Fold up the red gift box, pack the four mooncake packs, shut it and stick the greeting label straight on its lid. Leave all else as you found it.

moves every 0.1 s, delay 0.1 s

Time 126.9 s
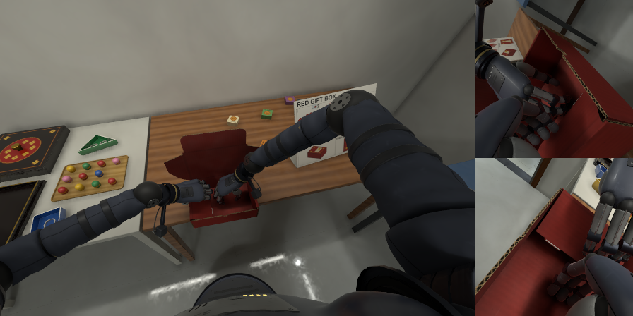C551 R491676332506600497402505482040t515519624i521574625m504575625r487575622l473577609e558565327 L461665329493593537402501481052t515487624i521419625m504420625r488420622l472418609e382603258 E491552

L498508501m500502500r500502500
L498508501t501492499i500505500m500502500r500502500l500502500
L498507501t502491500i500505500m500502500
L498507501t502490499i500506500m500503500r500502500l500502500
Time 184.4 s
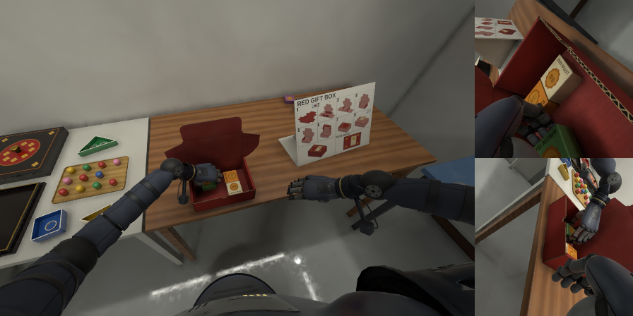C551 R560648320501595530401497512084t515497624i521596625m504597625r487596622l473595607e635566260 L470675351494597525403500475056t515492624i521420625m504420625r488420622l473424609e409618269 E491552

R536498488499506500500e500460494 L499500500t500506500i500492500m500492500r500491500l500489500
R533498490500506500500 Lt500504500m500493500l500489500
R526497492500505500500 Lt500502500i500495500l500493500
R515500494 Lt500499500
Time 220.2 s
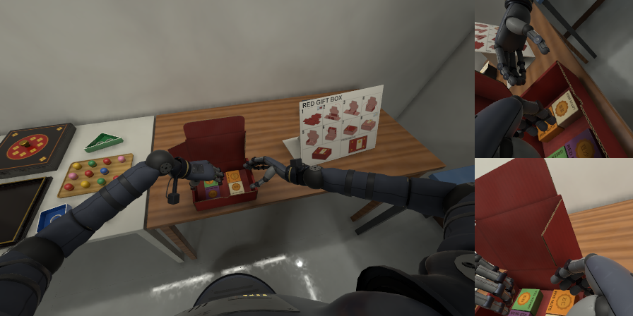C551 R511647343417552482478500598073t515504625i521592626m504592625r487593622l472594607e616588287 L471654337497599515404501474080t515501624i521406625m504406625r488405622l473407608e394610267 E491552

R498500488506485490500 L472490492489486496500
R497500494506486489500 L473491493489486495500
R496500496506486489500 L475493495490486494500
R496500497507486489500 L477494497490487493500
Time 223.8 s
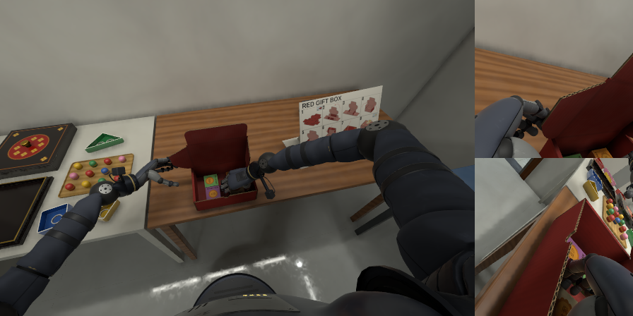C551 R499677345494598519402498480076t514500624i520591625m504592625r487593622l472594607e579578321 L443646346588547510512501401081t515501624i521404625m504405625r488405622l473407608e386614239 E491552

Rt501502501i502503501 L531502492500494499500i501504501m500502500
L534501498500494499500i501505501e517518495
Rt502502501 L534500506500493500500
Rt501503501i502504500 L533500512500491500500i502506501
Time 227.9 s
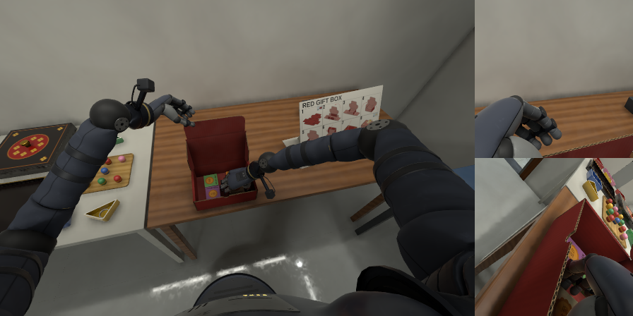C551 R498677344494598519402498480076t514501624i520591625m504592625r487593622l472594607e579578321 L463597364568570520520508402033t515478625i521429626m504429625r488428622l472426609e394604274 E491552

L514527506t500498500i500502500m500501500
L514526505t500493499i500505500m500503500
L514527505t501488497i500507499m500505499
L513524505t499500500i500501500m500501500
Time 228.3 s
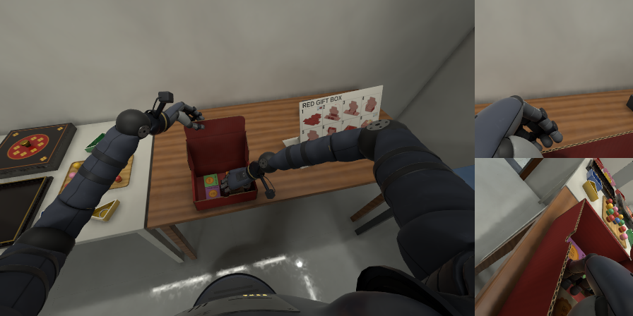C551 R498677345494598519402498480076t514501624i520591625m504592625r487593622l472594607e579578321 L469608370568570521520509402021t516470624i521435625m504432625r488433622l472431609e400609275 E491552

L508515504t499507502i500496501
Lt499512503i500494501
Lt500506501
Lt500496500i500505500m500504500r500505500l500505500
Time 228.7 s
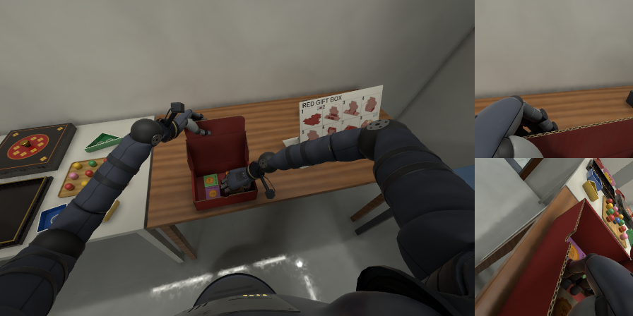C551 R498677344494598519402498480076t514501624i520591625m504592625r487593622l472594607e579578321 L473614370568570521520509403022t515471624i521435625m504434625r488433622l472431609e403612274 E491552

Li500505500
Li500505500m500504500r500506500l500505500
Lt500496500i500505500m500504500r500506500l500506500
Lt500496500i500505500m500504500r500505500l500506500
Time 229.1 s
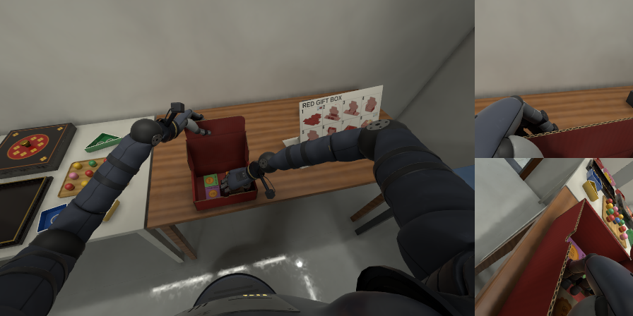C551 R498677344494598519402498480076t514501624i520591625m504592625r487593622l472594607e579578321 L473614370568570521520509403015t515468624i521439625m504437625r488438622l472435609e403612274 E491552

Lt500496500i500505500m500505500r500506500l500506500
Lt500496500i500506500m500505500r500506500l500506500
Lt500495500i500505500m500505500r500506500l500506500
Lt500495500i500505500m500505500
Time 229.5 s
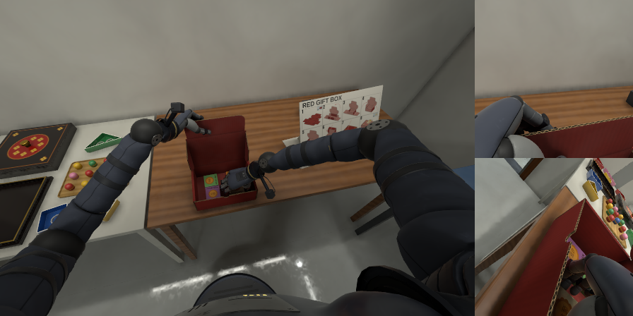C551 R498677344494598519402498480076t514501624i520591625m504592625r487593622l472594607e579578321 L473614370568570521520509403006t515464624i521445626m504443625r488445622l472443609e403612274 E491552

Lt500500499m500505500
Lt500495498i500504498m500500499r500504500l500504500
Lt501487496i499508497m500501499
Lt502479492i499510495m500502498
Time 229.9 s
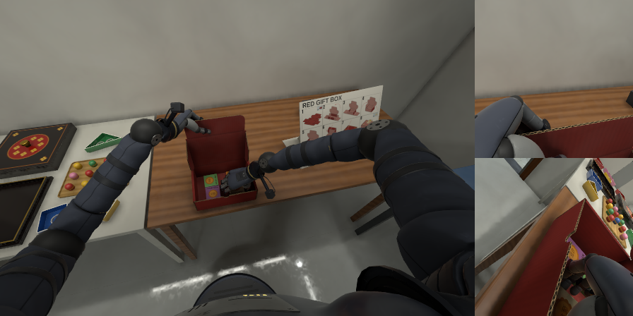C551 R498677344494598519402498480076t514501624i520591625m504592625r487593622l472594607e579578321 L473614370568570521520509403001t515464624i521448626m504448625r488449622l472447610e403612274 E491552

Lt502479492i499511495r500504498
L500502502501500500500i499513495m500503498r501505497l500501500
L500502499508500502500
L500502496514500503500m500503499
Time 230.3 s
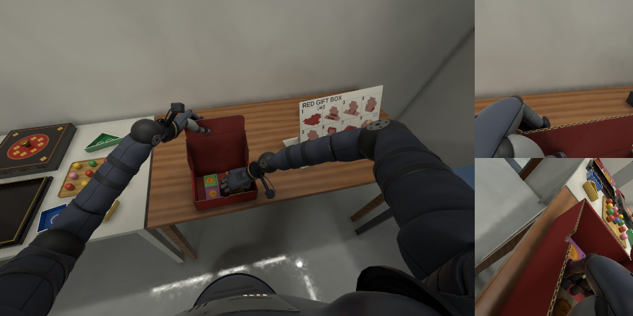C551 R498677344494598519402498480076t514501624i520591625m504592625r487593622l472594607e579578321 L473614370568570521520510403000t515461624i521447626m504448624r487451622l472450610e403612274 E491552

L501503495517500503500r501504498
L501503495517500503500
L501503495517500504500i499514494r500502499
L501503496518500504500
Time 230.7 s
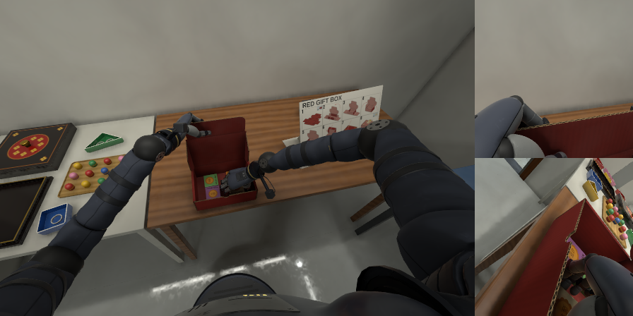C551 R498677345494598519402498480076t514501624i520591625m504592625r487593622l472594607e579578321 L474614368565566537519533408000t516461624i521447626m504449624r488452621l472451610e403618266 E491552

L501504496518500503500
L501504496518500503500
L501504498518499503500
L501505500518499503500
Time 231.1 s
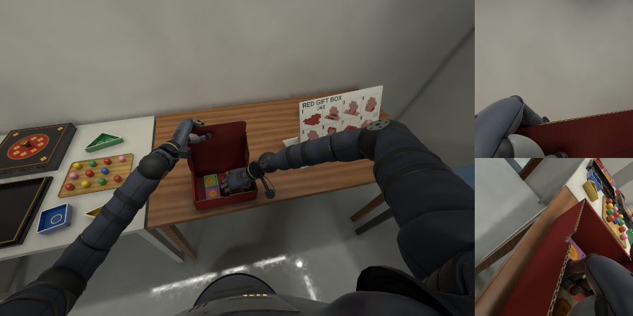C551 R498677345494598519402498480076t514501624i520591625m504592625r487593622l472594607e579578321 L474615366561558553516557419000t517461624i522447626m504449624r488453621l472451610e406624256 E491552

L500506501518500504500
L500506502519500504500
L500507503519499503500t499480492m500500499
L500507503518499503500
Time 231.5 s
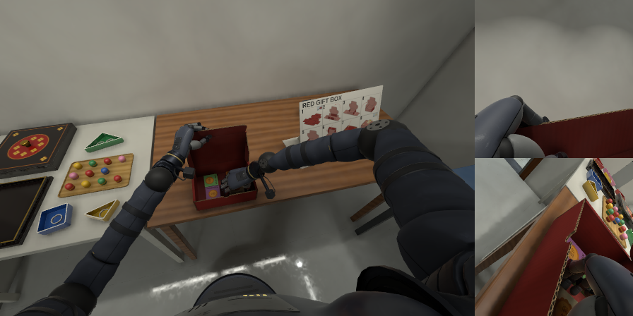C551 R498677345494598519402498480076t514501624i520591625m504592625r487593622l472594607e579578321 L474615365558546567512577437000t517461624i522447626m504450624r488453621l472451610e412629249 E491552

L500508503518500503500
L500509503519500503500
L500509503519499503500
L500509503518499503500t498481493i498515494r500501499e525505501
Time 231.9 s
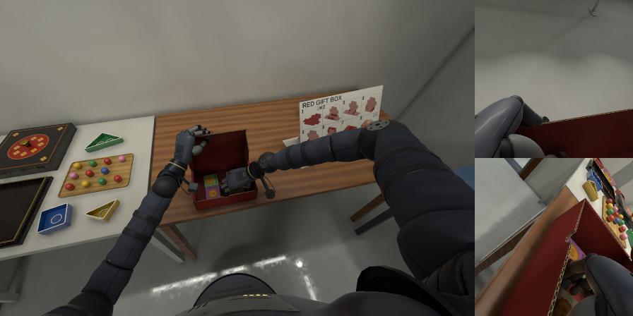C551 R498677345494598519402498480076t514501624i520591625m504592625r487593622l472594607e579578321 L474617365557532576508590456000t517461624i522447626m504449623r488453621l472451610e421633246 E491552

L500510504518500503500e522503506
L500511504518500503500
L500511505518500503500
L500512505518500503500
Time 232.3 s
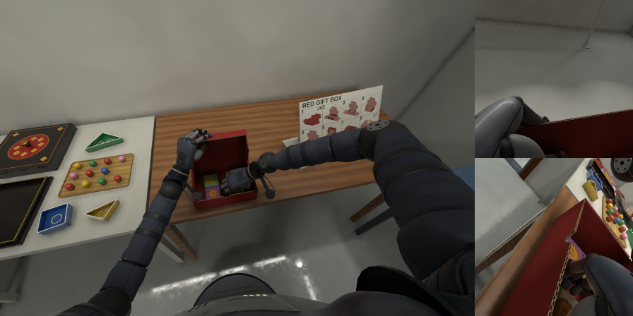C551 R498677345494598519402498480076t514501624i520591625m504592625r487593622l472594607e579578321 L474619365555511583503599485000t516460624i522446626m504448623r487452621l472451610e429635248 E491552

L499513505517500503500
L499512505515500503500t498483493i498517493m501503500r501504498
L500509505509500502500
hold
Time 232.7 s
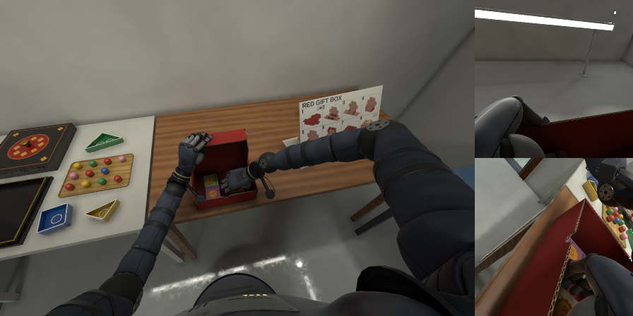C551 R498677345494598519402498480075t514501624i520591625m504592625r487593622l472594607e579578321 L474622365555492583498599511000t516459624i522445627m504447624r487451621l472451610e434633255 E491552

hold
Lt498485494i497516493
L500502503493500498500t499493497i498508497m500501499r501502499
L500499501487500497500t500501500i500499500m500499500r500499500
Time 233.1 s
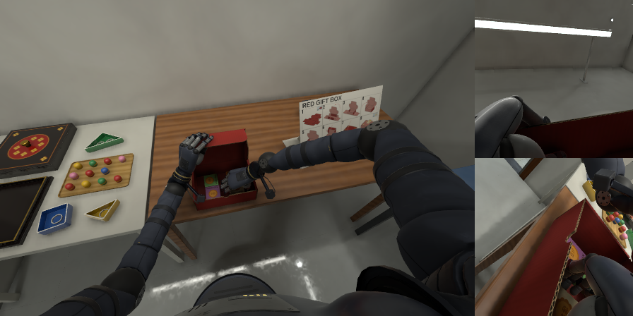C551 R498677345494598519402498480076t514501624i520591625m504592625r487593622l472594607e579578321 L474622365555490583497599514000t516459624i523446627m505448625r487451621l472451610e434633257 E491552

L501498500484501497500t500501500i500498500m500498500r500498500l500498500
L501497500483501497500t500503500i501497500m500497500r500497500l500496500
L501497500483500496500t500504500i500497500m500496500r500496500l500495500
L501496500484500496500t500501500i500501500m500499500r500499500l500499500
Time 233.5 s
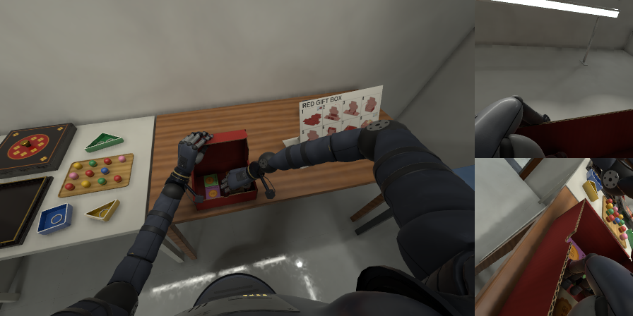C551 R498677345494598519402498480076t514501624i520591625m504592625r487593622l472594607e579578321 L474620364555502583500600497001t516461624i523443627m505446625r487449622l472450610e431635249 E491552

L500497501485500496500t500508500i499491499m500492500r500489500l500489500
L500497502485500497500t499516500i499485499m500485500r500485500l500479500
L500498503485500497500t499514500m500487500r501487500
L499497503485500496500t499509500i499492499m499491500r500490500l500488500
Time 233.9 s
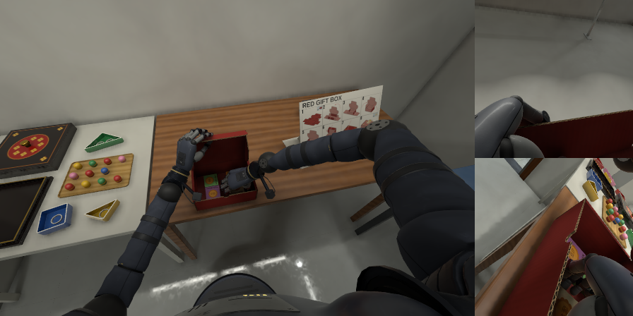C551 R498677345494598519402498480076t514501624i520591625m504592625r487593622l472594607e579578321 L475619363556521580506596471018t516469624i523435626m505437625r487439621l472438610e426635244 E491552

L499497503485500497500t500503500r500493500l500496499
L499497504485500497500
L500497504485500497500t500501500i499501500
L500496502486500497500t500504500i499497500m500496500r500496500l500496500
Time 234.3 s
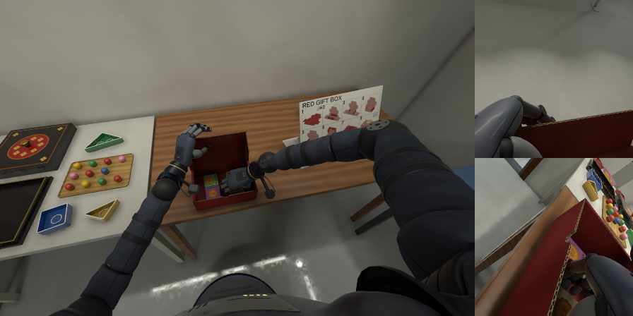C551 R498677344494598519402498480076t514501624i520591625m504592625r487593622l472594607e579578321 L474617363557536574510586451035t515478624i522427625m504428625r487428622l472426609e419633244 E491552

L501492494491500498500t500512500i500489500m500488500r500488500l500488500
L503487485t500516500i500485500m500484500r500486500l501487500
L504485481i500488500r500488500l501491500
L504484481
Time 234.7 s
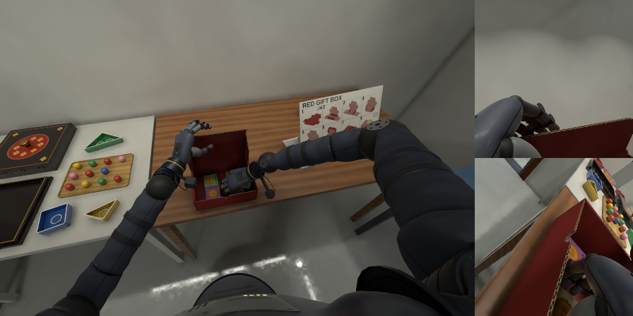C551 R498677344494598519402498480076t514501624i520591625m504592625r487593622l472594607e579578321 L475614359558544568512579439055t515488624i521418625m504418625r487417622l472415609e414631244 E491552

L504484481t500502500
L503485484499499500500l500499500
L500487496496494498500
L497489509493489496500l499498500e526508504
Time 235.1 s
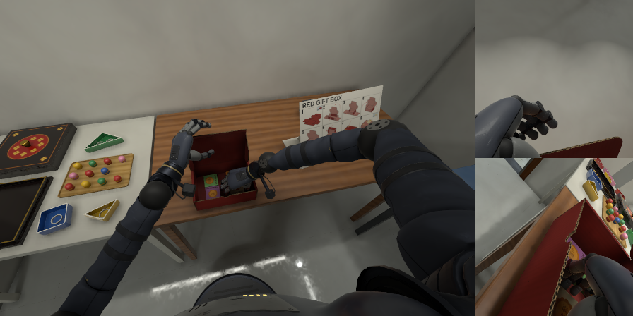C551 R498677344494598519402498480075t514501624i520591625m504592625r487593622l472594607e579578321 L477606350558544569513579439068t515495624i521412625m504412625r487411622l473411609e413632239 E491552

L496490516491487495500
L496490517490487495500l500499500e530505515
L495491516490487495500e525502519
L494490516490487495500e521500523
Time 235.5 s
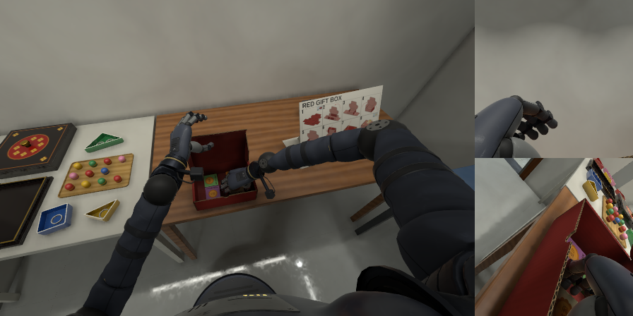C551 R498677344494598519402498480076t514501624i520591625m504592625r487593622l472594607e579578321 L476602354550548572527571435068t515495624i521412625m504412625r487411622l473411609e425635242 E491552

L495490516490486495500e519497527
L496491516490487496500e516494530
L496495518489490498500e507491532
L496501520489493500500e496487534
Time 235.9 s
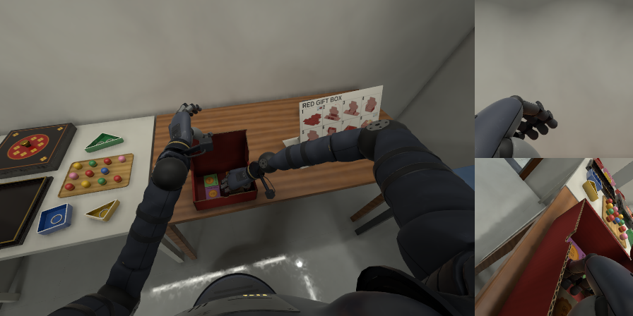C551 R498677344494598519402498480075t514501624i520591625m504592625r487593622l472594607e579578321 L473597360538556573547557432068t515495624i521412625m504412625r487411622l473409609e433634253 E491552

L497511524488499503500e479481534
L497519525488504506500e468478531
L497515518492504505500e477484520
hold
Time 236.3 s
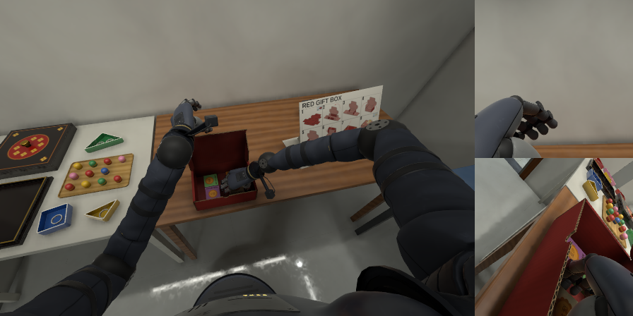C551 R498677344494598519402498480075t514501624i520591625m504592625r487593622l472594607e579578321 L472601368533569564547547425068t515495624i521412625m504412625r487411622l473409609e426626267 E491552

L500501502499501500500
hold
hold
hold
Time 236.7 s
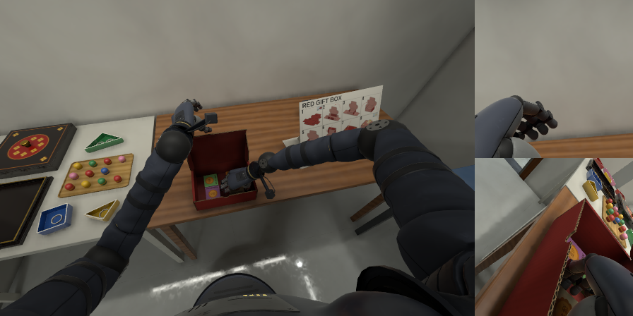C551 R498677344494598519402498480076t514501624i520591625m504592625r487593622l472594607e579578321 L472602370533572561545545423068t515495624i521412625m504412625r487411622l473409609e424625269 E491552

hold
L500503503
L500504505
hold
L499502504
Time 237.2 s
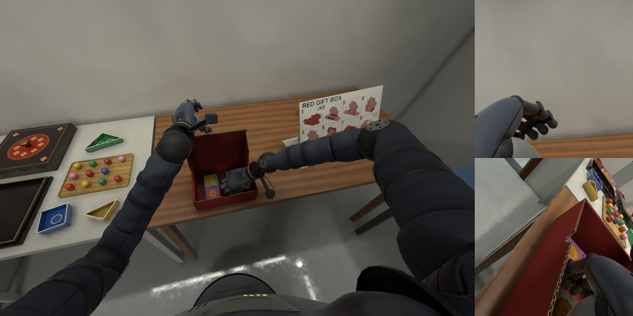C551 R498677344494598519402498480076t514501624i520591625m504592625r487593622l472594607e579578321 L472603370533572561545545423068t515495624i521412625m504412625r487411622l473409609e424625269 E491552

hold
hold
L500502502499501500500
L501507499495503501500e490495505
L502511496491504502500e487492507
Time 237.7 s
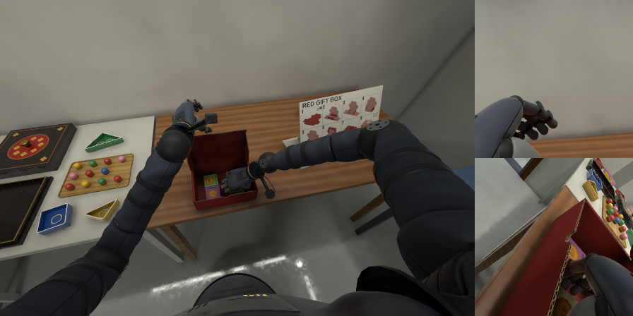C551 R498677344494598519402498480076t514501624i520591625m504592625r487593622l472594607e579578321 L472603370534573560544544422068t515495624i521412625m504412625r487411622l473409609e424624269 E491552

L502510492493503502500
L503507488
L504508486499501501500
L504508486498501502500
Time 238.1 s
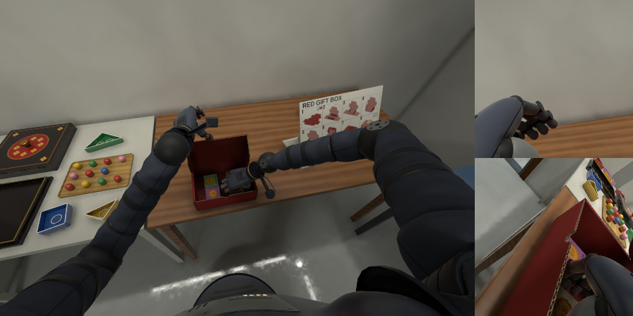C551 R498677344494598519402498480076t514501624i520591625m504592625r487593622l472594607e579578321 L473607365534578553540539417067t515494624i521412625m504412625r487411622l473409609e420623270 E491552

L504510488497501504500t500501500
L504511491496501505500
L503514496492503504500
L502517502489505504500t499502500
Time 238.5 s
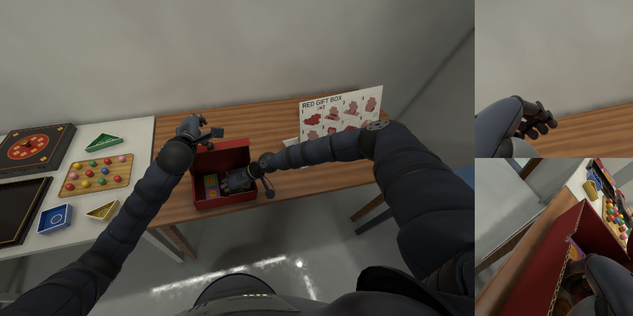C551 R498677345494598519402498480075t514501624i520591625m504592625r487593622l472594607e579578321 L475610359530582549536537415067t516494624i521412625m504412625r487411622l473409609e420625267 E491552

L501518508487505504500
L501518512485505504500
L501515515484506504500t498501500e498483525
L500515517483506504500e497479528
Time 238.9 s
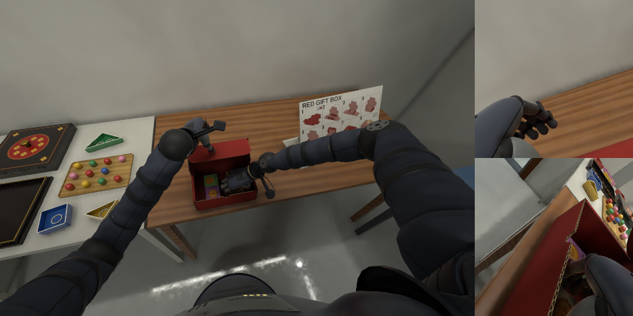C551 R498677345494598519402498480075t514501624i520591625m504592625r487593622l472594607e579578321 L476617361529591528527521406069t516496624i521412625m504412625r487411622l473409609e421622273 E491552

L499515517482505504500t498499500e499478527
L499515516482505503500t497498500e499475526
L499516515483504503500t496496500e502477523
L498516513484504502500t497494500i500503500m500503500r500503500l500503501e507482519
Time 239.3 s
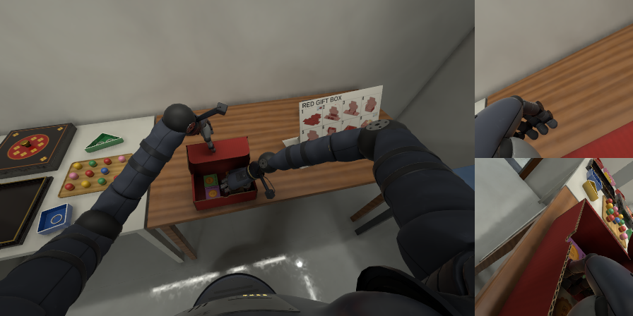C551 R498677345494598519402498480075t514501624i520591625m504592625r487593622l472594607e579578321 L476623365525597501519496402072t517499624i521412625m504412625r487411622l473409609e420612285 E491552

L499512507489503501500t498493500
L500507502t498498500i500505500m500505500r500505500l500505500
L499505499499500500500t498497500i500501500m500500501r500506500l500506500
L499505498499500500500t498493500i500502500m501500500
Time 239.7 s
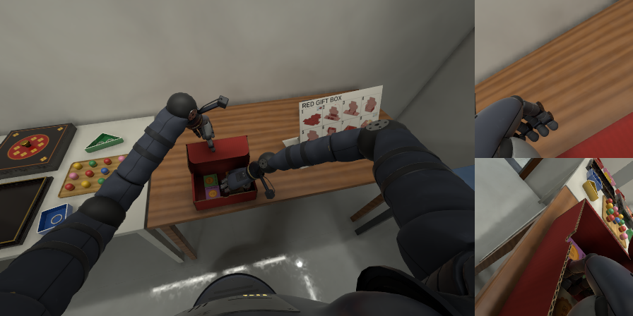C551 R498677345494598519402498480075t514501624i520591625m504592625r487593622l472594607e579578321 L476625366524596486516482403066t517497624i521416625m504415625r487415622l473414610e422606290 E491552

L500505498499500500500t498490501i500502500m501500500
L500505499499501500500m500501500e494498500
hold
L499504502500500500500
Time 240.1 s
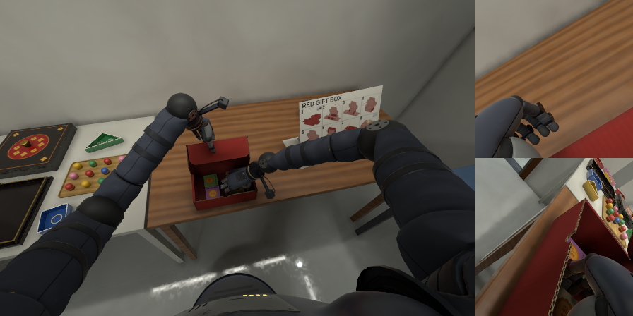C551 R498677345494598519402498480075t514501624i520591625m504592625r487593622l472594607e579578321 L476626364524596484515480403060t517492625i521418625m504415625r487419622l473417609e421606290 E491552

L499504502t498496500
hold
L499504503
hold
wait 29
